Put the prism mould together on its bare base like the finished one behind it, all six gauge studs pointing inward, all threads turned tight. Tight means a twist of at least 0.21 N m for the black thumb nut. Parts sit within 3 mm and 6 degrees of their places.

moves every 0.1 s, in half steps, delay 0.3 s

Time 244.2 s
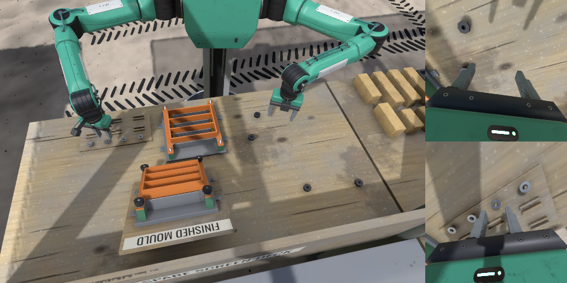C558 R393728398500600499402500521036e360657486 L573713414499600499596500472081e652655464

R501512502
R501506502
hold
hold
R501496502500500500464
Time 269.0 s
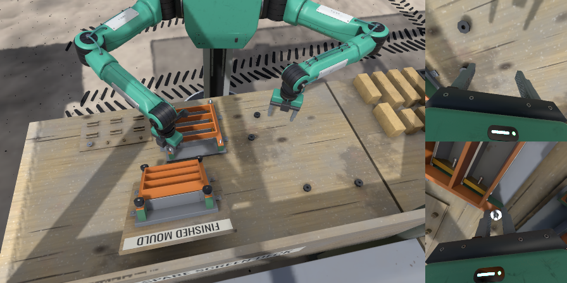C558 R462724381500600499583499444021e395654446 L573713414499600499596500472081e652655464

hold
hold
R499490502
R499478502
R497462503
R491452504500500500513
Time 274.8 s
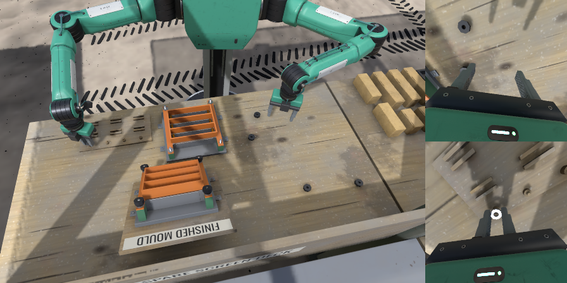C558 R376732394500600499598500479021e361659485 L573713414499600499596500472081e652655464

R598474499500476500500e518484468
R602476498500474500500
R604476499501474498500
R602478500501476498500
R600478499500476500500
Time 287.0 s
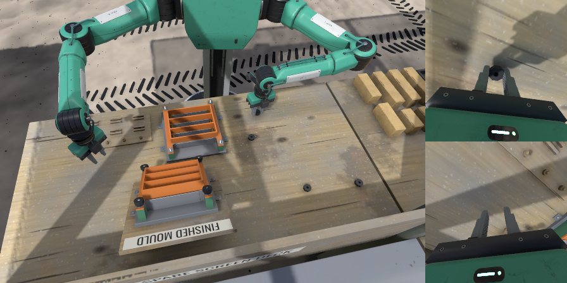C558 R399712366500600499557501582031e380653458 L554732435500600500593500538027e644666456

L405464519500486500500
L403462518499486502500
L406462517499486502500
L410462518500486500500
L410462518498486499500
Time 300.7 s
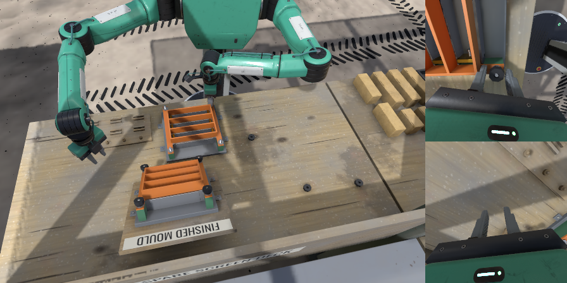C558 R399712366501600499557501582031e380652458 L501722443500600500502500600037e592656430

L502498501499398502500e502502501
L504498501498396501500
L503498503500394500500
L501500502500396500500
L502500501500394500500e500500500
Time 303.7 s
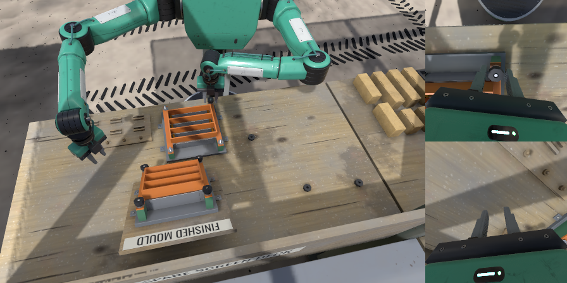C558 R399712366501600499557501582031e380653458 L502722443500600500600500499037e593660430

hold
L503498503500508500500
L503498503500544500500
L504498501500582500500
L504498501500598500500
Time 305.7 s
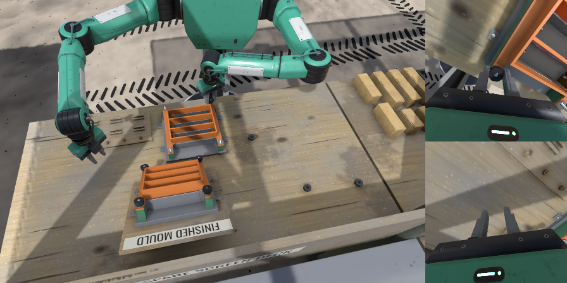C558 R399712366501600499557501582031e380652458 L501723443499600500410499456027e593658430

L502498499498602499500
L502498499498602499500
L502500501498600499500e498494499
L502500501498600499500
L502498501498600499500
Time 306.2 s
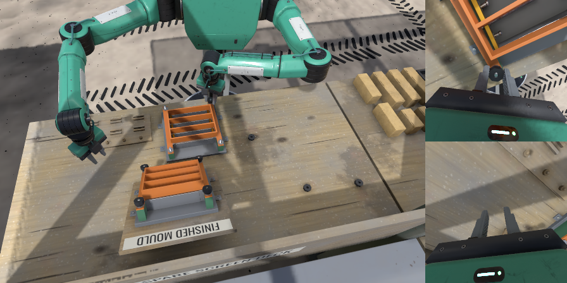C558 R399712366501600499557501582031e380653458 L501723443499600500414499551027e593657430

L502498501498596499500
L502498501498560499500
hold
L502498501498502499500
hold
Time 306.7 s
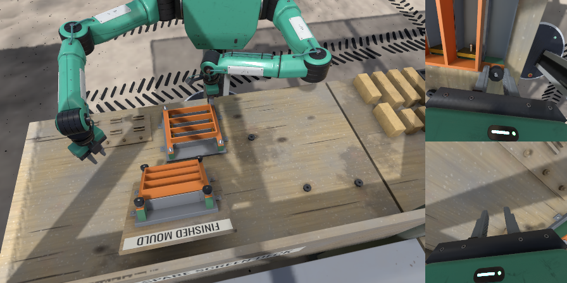C558 R399712366501600499557501582031e380652458 L501723443499600500482500598027e593657430

L502498501498500499510
hold
hold
hold
L501500502500492500500
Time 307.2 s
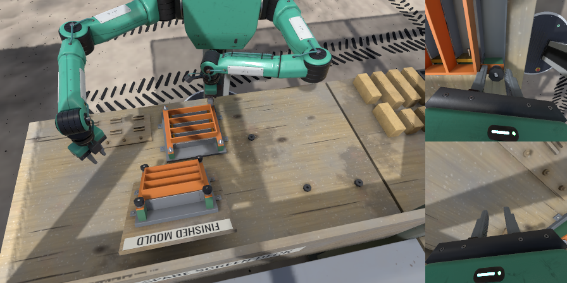C558 R399712366501600499557501582031e380652458 L501723443499600500500500600037e593657430

L501500502500456500500
L501498502500416500500e498500499
Re507506491 L502498501499398502500
L502498501499396502500e502500501
L503498503500396500500
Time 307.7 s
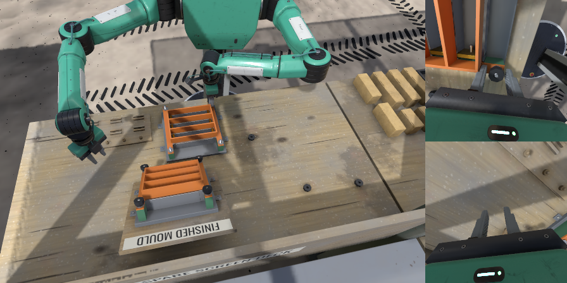C558 R399712366501600499557501582031e380652458 L501723443500600500476500597037e592657430

L501498502500396500500
L501500502500396500500
L502498501498396499500e498500499
Re506506493 L504498501498396499500
L503498503499394502500
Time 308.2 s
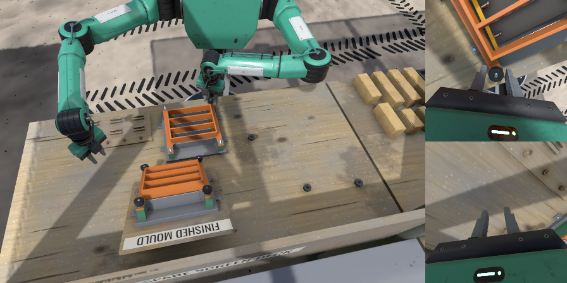C558 R399712366501600499557501582031e380652458 L501723443499600500405499531037e593657430

L501498502499396502500e502502501
L501498502500394500500
L501498502500396500500
L501498502500396500500
L503500503500394500500
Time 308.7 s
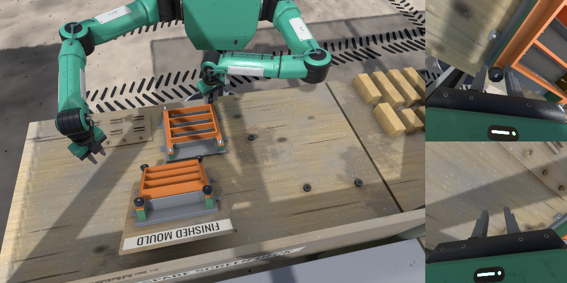C558 R399712366500600499557501582031e380653458 L502723443499600499423499436037e593658430

L503498503499394502500e502500501
L501498502499396502500
L501498502500396500500
L501500502500396500500
L501498502500396500500
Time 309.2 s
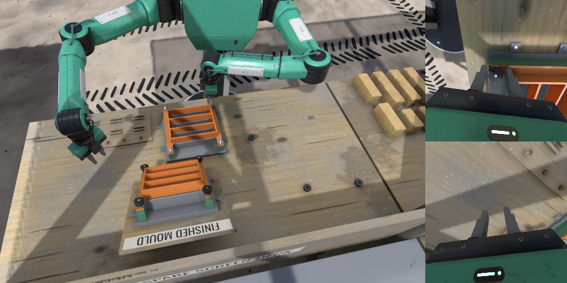C558 R399712366501600499557501582031e380653458 L502722443499600499514499401037e593659430

L501498502500396500500e501504498
L501498502499398502500
L501500502499416502500
L501500502500438500500e501500498
L502498501500462500500
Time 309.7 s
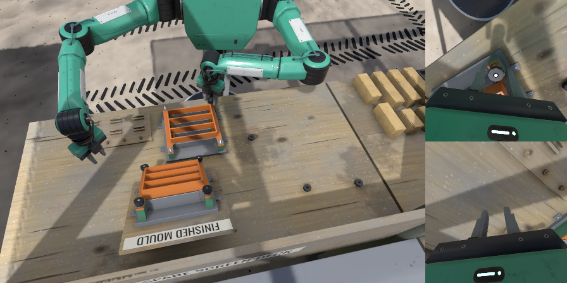C558 R399712366501600499557501582031e380653458 L502722443500600500591500458037e593660430

L502498501500480500500
hold
hold
L501498502500500500463
hold
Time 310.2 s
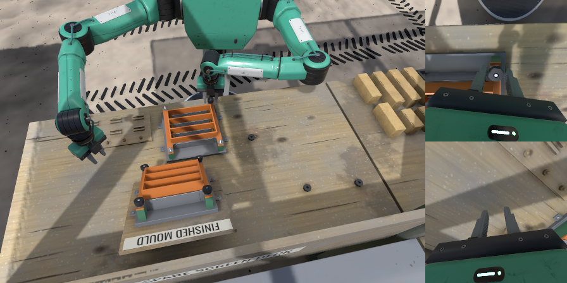C558 R399712366501600499557501582031e380653458 L502723443500600500600500500037e593660430

hold
hold
L503498503498508499500
L503498503498542499500
L503498503500580500500
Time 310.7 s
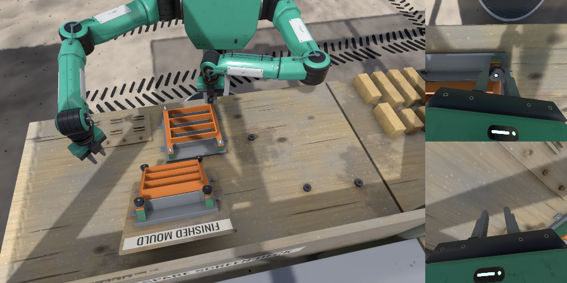C558 R399712366501600499557501582031e380653458 L501723443500600500600500500027e593660430

L503498503500598500500
L504498501500600500500e502494501
L504498501500600500500
L504498501500600500500
L504498501500600500500
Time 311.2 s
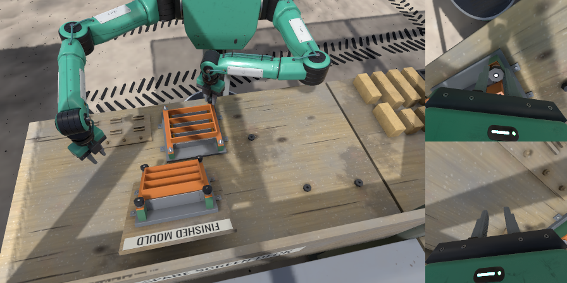C558 R399712366501600499557501582031e380653458 L501723443499600499582500443027e593660430

L504498501501600498500e498494499
L504498501501600498500
L504498501501600498500
L504498499501600498500
L504498499501600498500e498496499
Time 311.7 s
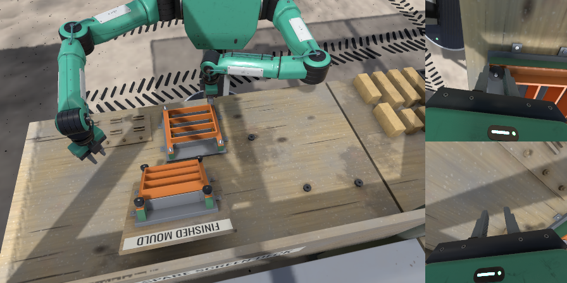C558 R399712366501600499557501582031e380652458 L501723443499600499500499400027e593659430

Re507504491 L504498499499600498500
L504498499499600498500e498492499
L504498499501602498500
L502498499499600498500
L502498499499600498500
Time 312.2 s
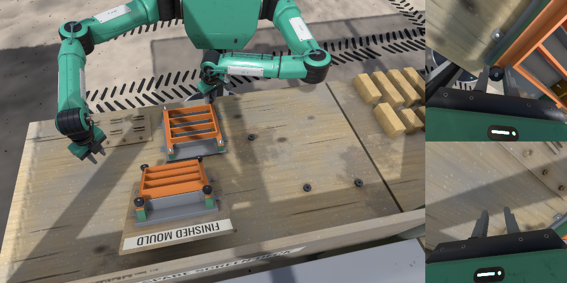C558 R399712366501600499557501582031e380652458 L501723443499600500418499443027e593659430

L502498499499600498500e498492499
L502498499499600498500
L502498499499594498500
L502498499498558499500
L502498499498522499500
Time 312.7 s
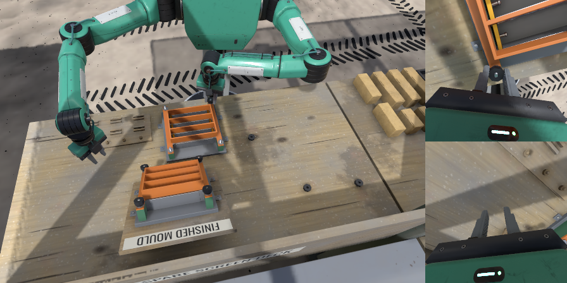C558 R399712366500600499557501582031e380653458 L501723443499600500406499535027e593658430

hold
hold
L502498501500502500510
hold
hold
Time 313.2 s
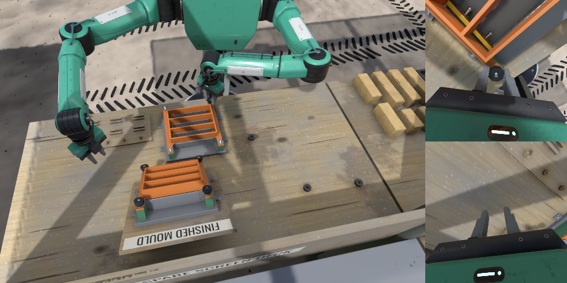C558 R399712366501600499557501582031e380653458 L501723443499600500424500565027e593658430

L502498501
hold
hold
L501490502
L501482502
L504470501498498499500
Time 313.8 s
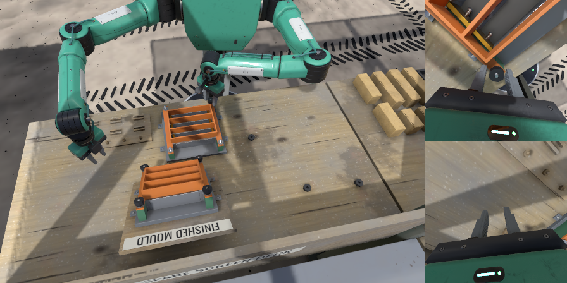C558 R399712366501600499557501582031e380653458 L502723443499600500424500565037e593658430

L509460496500492500515
L521464485500478500500
L534476474500460500500
L550490462500442500500
L559500452500430500500e562500516
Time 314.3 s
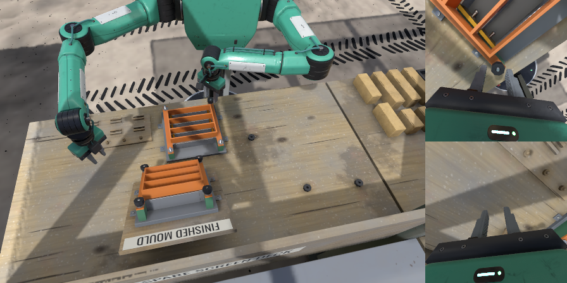C558 R399712366501600499557501582031e380653458 L503716442499600500421500561049e594654431

L562508451500426500500e562502518
L564514452498426499500e561502519
L564518452498426499500
L562518451500426500500
L562520451500426500500
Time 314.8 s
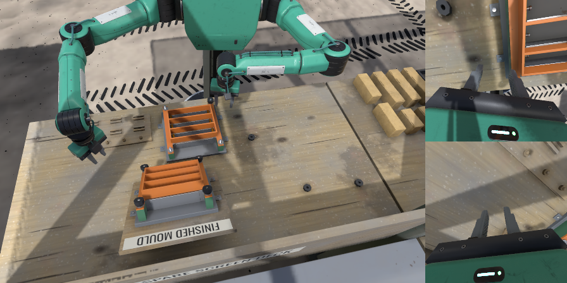C558 R399712366501600499557501582031e380653458 L517715430500600500400500505052e608653435

L562522449498424499500
L562520451498426499500e538510519
L562520451500426500500e534506518
L559518454500430500500
L553518459500436500500
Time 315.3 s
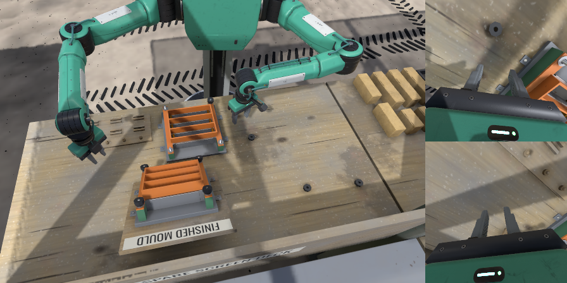C558 R399712366501600499557501582031e380653458 L535721416500600499422500437052e622656441

L540514470498454499500
L526506480498470499500
L510500493
hold
L501498502500500500500
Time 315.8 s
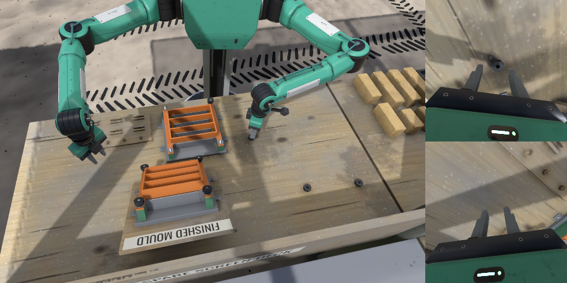C558 R399712366500600499557501582031e380652458 L549726404500600500468500405052e631659445

hold
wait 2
L495508503499500502492
L488516505
L486526504
L486532504
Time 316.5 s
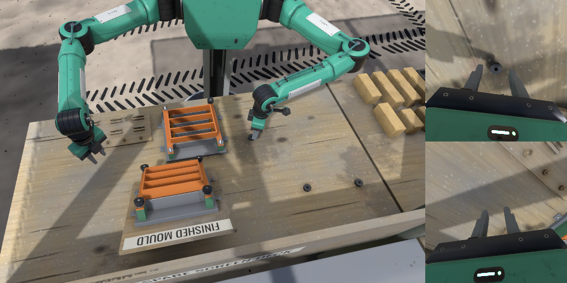C558 R399712366501600499557501582031e380652458 L549726404500600500472500404052e631659446

L493532504498498499500
L499528502
L501522502500500500500
L501514502
L501506502
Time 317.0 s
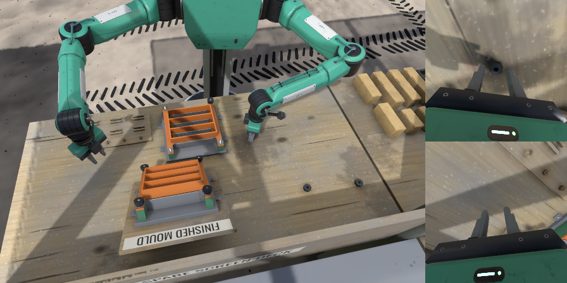C558 R399712366501600499557501582031e380652458 L546734404500600499473499404044e629663444

hold
hold
L502498501500500500460
L502498501500500500460
L501498502500500500464
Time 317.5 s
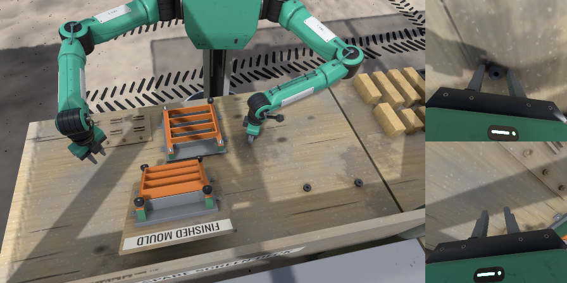C558 R399712366501600499557501582031e380652458 L546738404500600499473499404044e628665444

hold
hold
hold
L501492502
L499482502
L497470503500498500500
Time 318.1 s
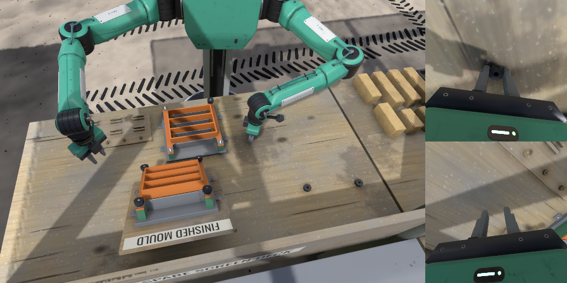C558 R399712366501600499557501582031e380652458 L546738404500600500473500404027e628665444

L490460505500492500500
L472452511500476500500e479474486
L451446519500458500500
L433442524500446500500
L421442527500438500500
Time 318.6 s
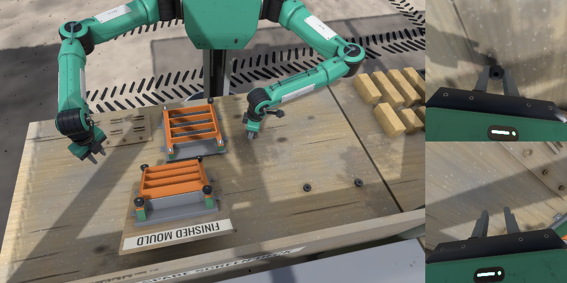C558 R399712366500600499557501582031e380652458 L544730405500600500478499402027e628663444

L417448528500432500500
L415456530500428500500e431478472
L410470532499424502500e422478474
L410486532499424502500
L407492534500422500500
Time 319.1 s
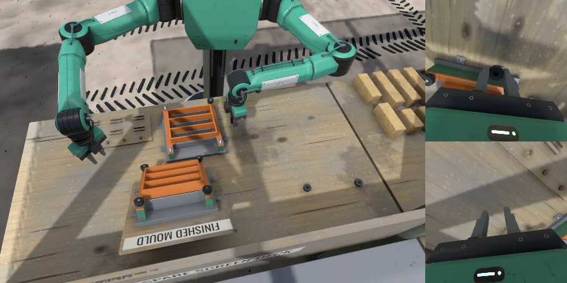C558 R399712366501600499557501582031e380653458 L523716411500600500535500406027e614655437

L406490531500422500500
L405494533498422501500
L407494534498422501500e409490493
L407492534499422502500
L405492533499420502500
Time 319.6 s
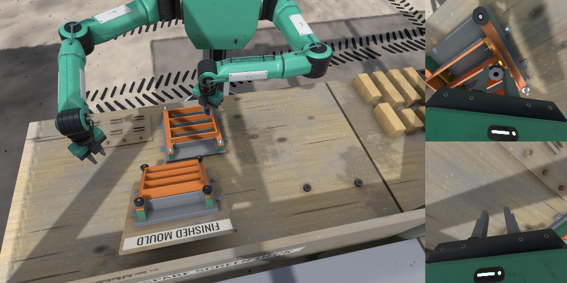C558 R399712366501600499557501582031e380652458 L496712420500600500589500455027e591652430

L405494533499420502500
L407494534499422502500e405494512
L412494531499426502500e408490517
L419492529498430501500
L440494522498448501500
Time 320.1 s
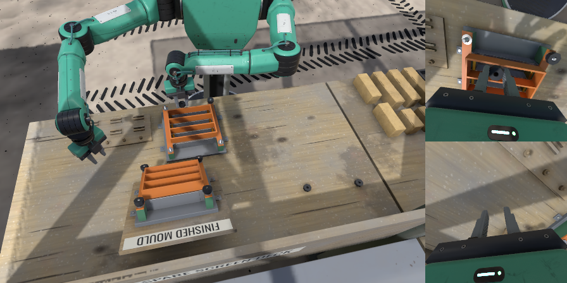C558 R399712366501600499557501582031e380652458 L469711428500600500596500528027e564650430

L463496514499468502500
L486496506499484502500
L499498504
L503498503500500500500
hold
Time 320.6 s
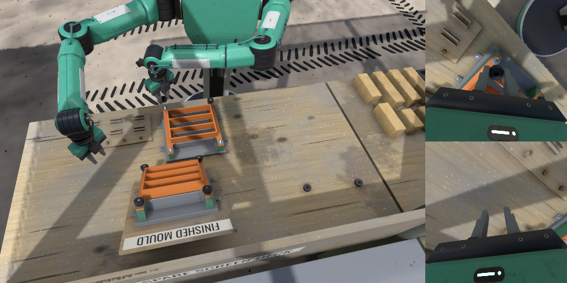C558 R399712366501600499557501582031e380652458 L452710434500600500571500570027e545648434

hold
L502502501
L502506501
L503512503
L503518503
L501518502
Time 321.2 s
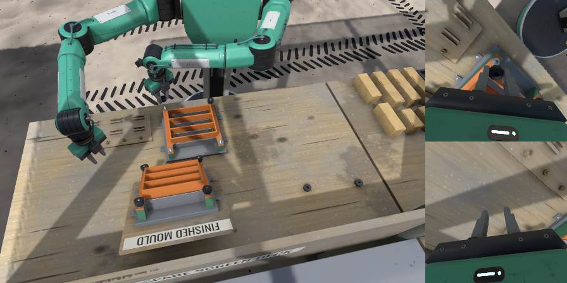C558 R399712366501600499557501582031e380652458 L452710434500600500571500571027e544648435

L501518502
L501516502500492500500
L501512502500482500500
L501512502500472500500
L502512501500466500500
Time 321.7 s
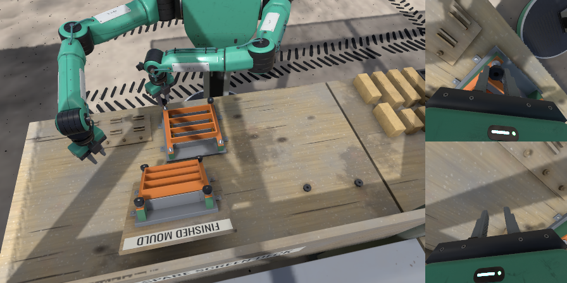C558 R399712366501600499557501582031e380652458 L452715434500600500571500571027e544651434

L502512501500464500500e498502501
L501518502500464500500
L501518502500466500500
L501510502499472502500
L501504504499486502500
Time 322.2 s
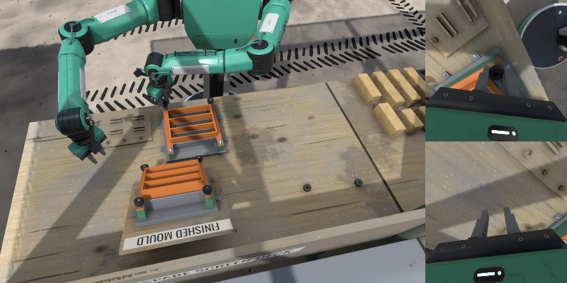C558 R399712366500600499557501582031e380652458 L452719434500600500549500587027e544652434

hold
L501504504500496500500
hold
hold
L501504504500544500500
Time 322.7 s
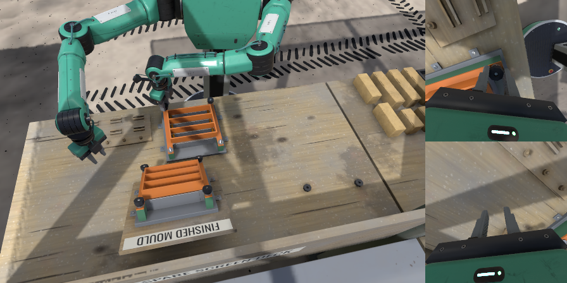C558 R399712366501600499557501582031e380652458 L452721434500600500532500595027e544653434

L501504504500590500500e500510500
L501504504502606501500
L501504504502610501500
L501504504500612500500e496508501
L501504504500612500500
L501504504502610499500
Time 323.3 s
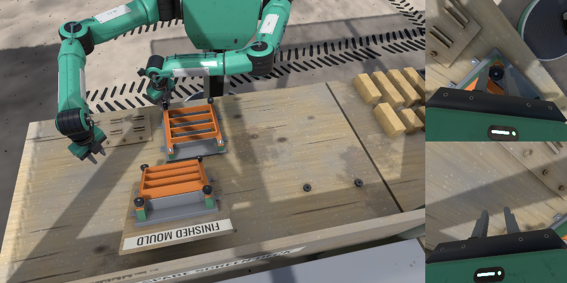C558 R399712366501600499557501582031e380652458 L452721434500600500575500566027e544654434

L501504504502610499500e496514501
L501504504500610500500
L501504504501612498500e498506501
L501504504501610498500
L501504504501612498500
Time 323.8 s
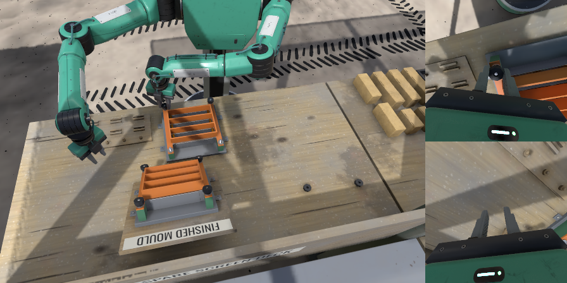C558 R399712366501600499557501582031e380652458 L452721434499600500595500468027e544656434

L501504504501610498500e498510501
L501504504501610498500
L501504504501610498500e498508501
L501504504500612500500
L501504504500610500500e496508501
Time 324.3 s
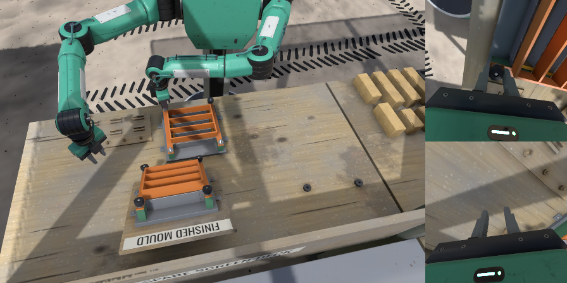C558 R399712366500600499557501582031e380652458 L452721434499600500520500402027e544657434

L501504504501610498500
L499504504500612500500e493504502
L499504504502612501500
L499504504502610499500
L501504504500610500500e496506501
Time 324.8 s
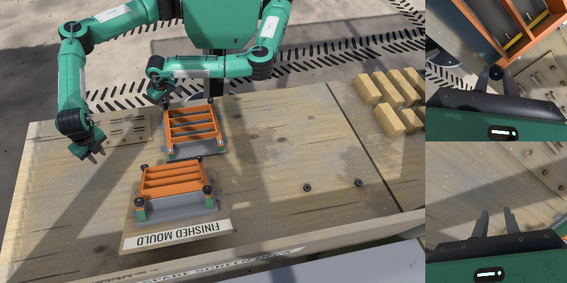C558 R399712366501600499557501582031e380652458 L452721434500600500426500433027e544658434

L501504504500610500500
L499504504502612499500
L499504504502610501500e496508499
L499504504500608500500
L499504504500610500500
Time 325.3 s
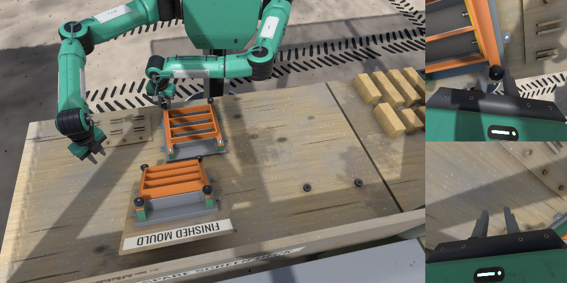C558 R399712366501600499557501582031e380652458 L452721434500600500405500530027e544659434

L499504504502602501500e498506499
L499504504502564501500
L499504504500524500500
hold
hold
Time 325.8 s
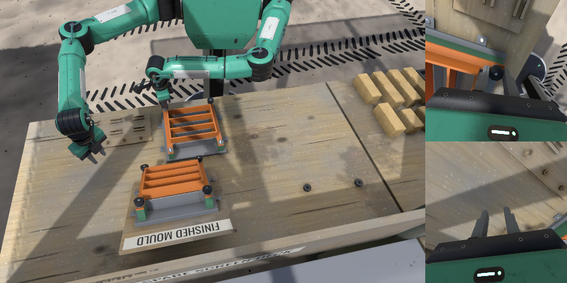C558 R399712366500600499557501582031e380652458 L452721434500600500475500597027e544659434

L499504504500502500510
hold
L501502502
hold
L504496501500492500500
